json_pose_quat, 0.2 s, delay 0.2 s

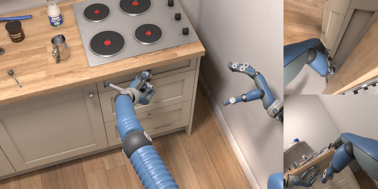R 765 -166 938, 55 79 -26, 82 -46 35, 154, tips 26 -17 196, 37 167 199, 7 168 200, -22 168 194. L 1042 155 794, 70 -72 2, 1 3 100, 16, tips 26 -45 197, 28 -104 198, 11 -70 117, -18 -65 104. Camera -229 520 2385, 59 -15 -80, -29 -96 -3
{"right": {"position": [0.765, -0.166, 0.938], "rotation": [0.176, -0.625, -0.491, -0.582], "gripper": 0.154, "thumb": [0.026, -0.017, 0.196], "index": [0.037, 0.167, 0.199], "middle": [0.007, 0.168, 0.200], "ring": [-0.022, 0.168, 0.194]}, "left": {"position": [1.042, 0.155, 0.794], "rotation": [0.665, 0.646, 0.273, 0.258], "gripper": 0.016, "thumb": [0.026, -0.045, 0.197], "index": [0.028, -0.104, 0.198], "middle": [0.011, -0.070, 0.117], "ring": [-0.018, -0.065, 0.104]}}

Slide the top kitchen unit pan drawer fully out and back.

{"right": {"position": [0.765, -0.166, 0.939], "rotation": [0.176, -0.623, -0.491, -0.582]}, "left": {"position": [1.052, 0.154, 0.794], "rotation": [0.663, 0.644, 0.276, 0.264], "gripper": 0.000, "thumb": [0.030, -0.078, 0.187], "index": [0.033, -0.075, 0.189], "middle": [0.011, -0.070, 0.108], "ring": [-0.018, -0.066, 0.096]}}
